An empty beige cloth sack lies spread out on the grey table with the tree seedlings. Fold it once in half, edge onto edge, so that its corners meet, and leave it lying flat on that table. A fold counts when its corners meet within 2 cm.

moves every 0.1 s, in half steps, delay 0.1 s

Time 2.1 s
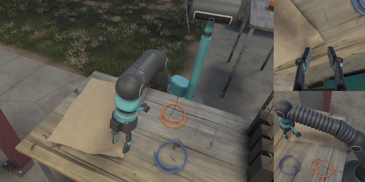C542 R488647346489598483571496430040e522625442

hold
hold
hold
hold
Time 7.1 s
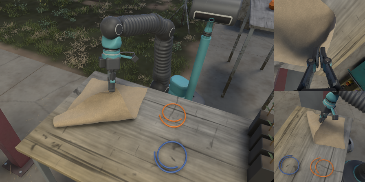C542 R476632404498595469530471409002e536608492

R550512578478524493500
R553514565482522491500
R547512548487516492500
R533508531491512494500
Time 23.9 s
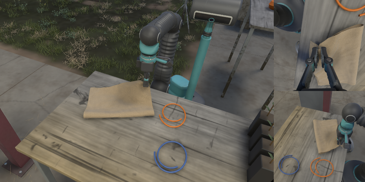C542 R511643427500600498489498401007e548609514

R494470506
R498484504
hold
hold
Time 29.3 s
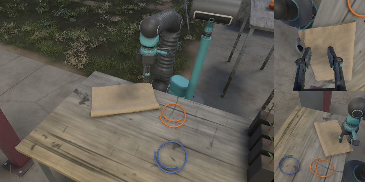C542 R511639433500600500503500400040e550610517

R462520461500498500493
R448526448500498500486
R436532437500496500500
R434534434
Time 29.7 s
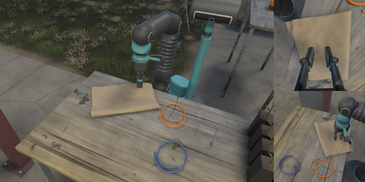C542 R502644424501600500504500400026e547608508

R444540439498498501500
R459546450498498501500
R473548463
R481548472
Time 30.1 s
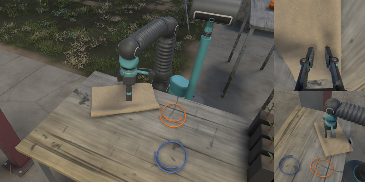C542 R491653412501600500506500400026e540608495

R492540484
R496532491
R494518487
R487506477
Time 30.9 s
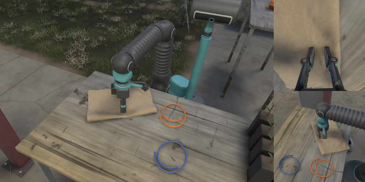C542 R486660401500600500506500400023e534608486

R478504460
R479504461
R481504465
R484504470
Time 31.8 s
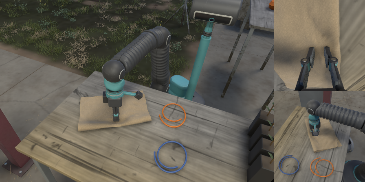C542 R480660390500600500506500400023e527611473

R501470502
R506446506
R513434513500500500510
R536444536500498500500
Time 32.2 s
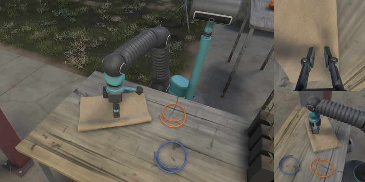C542 R480653391500600500506500400023e527611473

R560460561500498500518
R573470574500496500500
R576474574500496500524
R571476570
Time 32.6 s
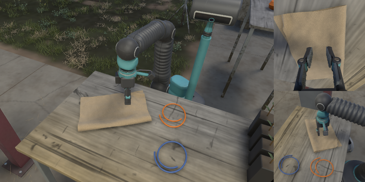C542 R493644403500600500509500400042e534608485

R561480563502498499503
R546486546
R531490532
R516494516
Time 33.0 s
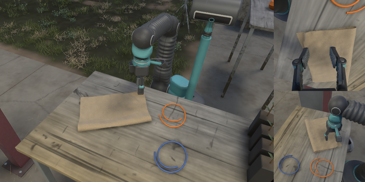C542 R505640415500600500510500400050e542608500

hold
hold
hold
R501512504500500500496
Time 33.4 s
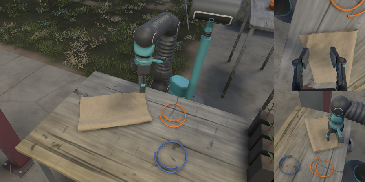C542 R506640416500600500510500400050e543608502

R502524511497502499489
R502536521496504501500
R503546527496506501483
R503552529497506499500
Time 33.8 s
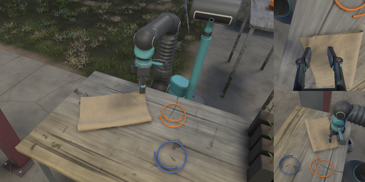C542 R507646419500600498508498400036e544608505

R503552529497506499500
R503544522497506499500
R502536513497504499500
R502530506
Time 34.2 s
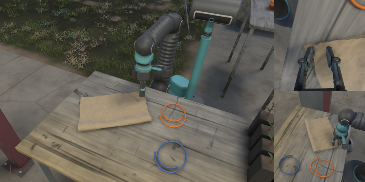C542 R507656425501600496503496400032e548609513

R501526502500500500497
R500514500
R500504500
hold
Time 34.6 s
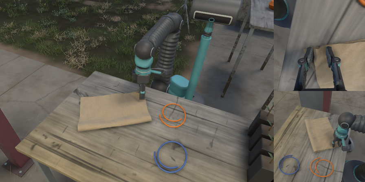C542 R507660425501600496503496400033e549609514

hold
hold
hold
R499502498498500501490
R501502497498500501490
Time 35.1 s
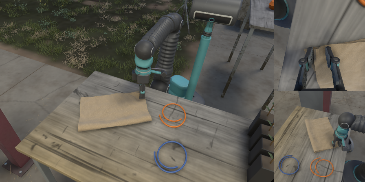C542 R507660425501600496503496400030e549609514

R501502494500500500490
R499502491500500500490
R501502490500500500494
R501502490500500500495
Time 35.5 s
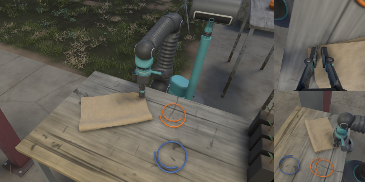C542 R507660424500600495503495400010e549609514

R501502490
R501502490
R500502493
R498500494500500500490
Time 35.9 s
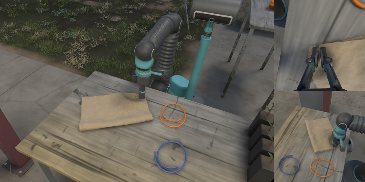C542 R507660422500600495503495400005e548609512

R494488494
R489474491
R481456486
R475442481
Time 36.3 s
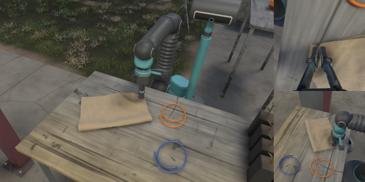C542 R506657421500600495503495400005e547609510

R474436479
R473436477
R473436477
R474438479
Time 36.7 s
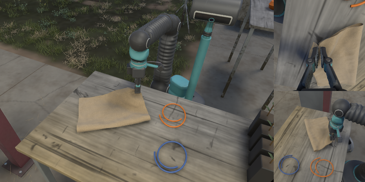C542 R501644416500600495503495400005e544608503

R480448485
R485464488
R493480493
hold
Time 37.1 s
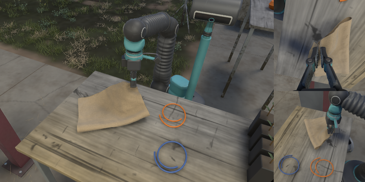C542 R496633413500600495503495400005e540608495

R500500500
hold
hold
hold
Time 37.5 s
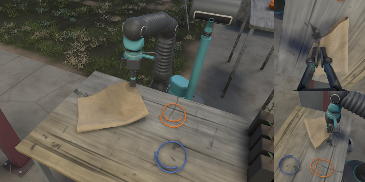C542 R496633412500600495503495400005e539608495

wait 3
R504512507506500501500
R511528512513498501500
R521548520523498502500
R526562528530498502500
R527568530531496503500
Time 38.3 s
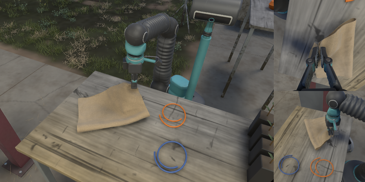C542 R498638415499600504504504400005e540608495

R524566525527496504500
R518560517513498501500
R512552511499500498500
R509542506492500498500
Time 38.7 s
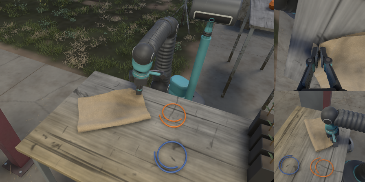C542 R503653420497598522506522403005e540608496

R507534503492500498500
R504520502
hold
hold
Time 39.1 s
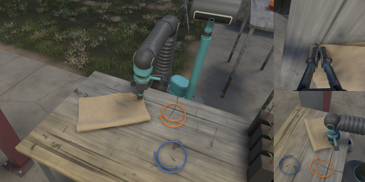C542 R505660421498598517506517402005e542608500

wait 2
R500500500500500500510
R500500500500500500525
R499498498
hold
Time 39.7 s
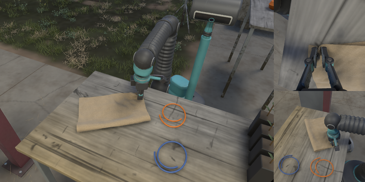C542 R505660421498599517506517402016e542608501

R499500498
R500496500
R501484497
R501468497500500500506
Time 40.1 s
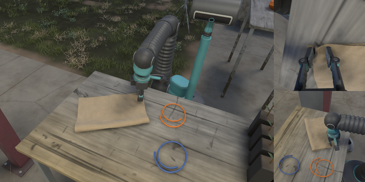C542 R505659421498599517506517402030e542608500

R503450498497498499500
R504436499492496498523
R509434506484494498500
R512440511479492497527
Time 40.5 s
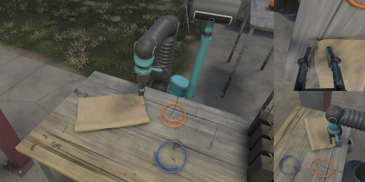C542 R506647420498599513508513401039e542608500

R509454511481492496500
R506470506486494497500
R504486502
hold
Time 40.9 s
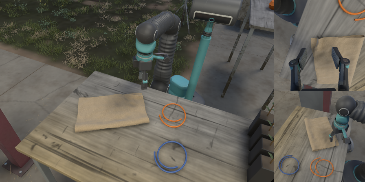C542 R508639422500600500513500401060e545608506

R500500500500500500500
hold
R499502498500500500486
R498510489500502500500
R497520478502506499460
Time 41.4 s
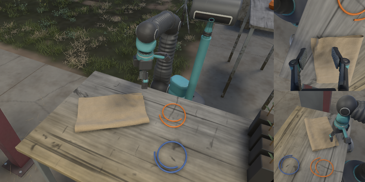C542 R508639422500600500513500401060e545608507

R498532461503510501460
R495544450503512501460
R497554459503512501460
R497558478502508499500
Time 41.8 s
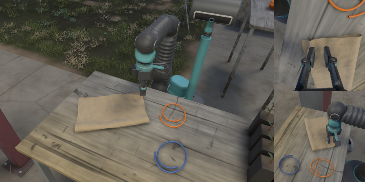C542 R507647413500600502506502400011e542608501

R498554497500504500500
R498550508
R499540510
R501530504
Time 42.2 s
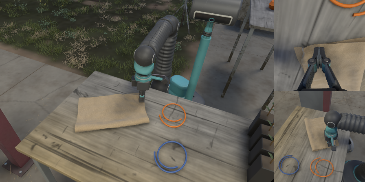C542 R507658413500600503503503400000e542608500

R501518502
R500506500
hold
hold
R500504500500500500510
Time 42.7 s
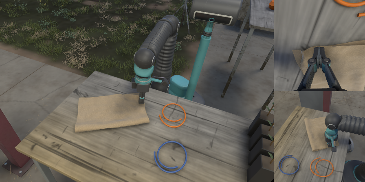C542 R507660413500600502503502400000e542608501

R499504503500500500520
R499502506
R498502508502500499530
R499500510
R501502512500500500530
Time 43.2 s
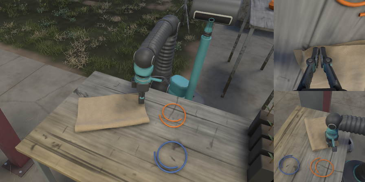C542 R507660414500600502503502400010e543608502

R501502512
R499502513500500500510
R499502513
R499502513
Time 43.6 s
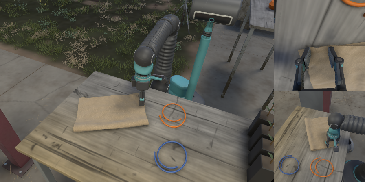C542 R507660416500600502503502400048e544608504

R501502512
R499502510
R500502507
R499500506
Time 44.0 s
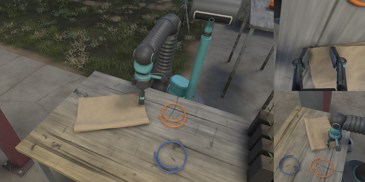C542 R507660419500600502503502400051e545608506

R499490503
R501474502
R501452502
R501438504500498500507
